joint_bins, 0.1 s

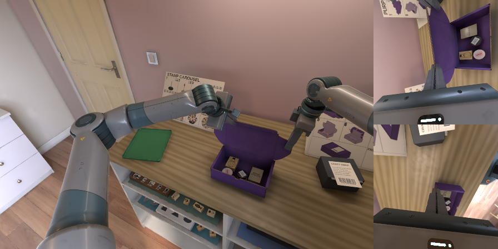R joints 92 5 -91 47 -80 85 -45, 774 0 169, -1 17 -98, -100 6 2, 2. L joints 89 47 -84 103 64 -64 -36, 768 221 240, 62 -20 -76, -76 5 -64, 2. Torso joints 750. Base. Camera 128 67 755, 68 39 -62, 43 -90 -10

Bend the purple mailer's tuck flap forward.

128 128 128 128 128 128 128 0 121 131 129 136 105 133 139 1 128 128 128 128
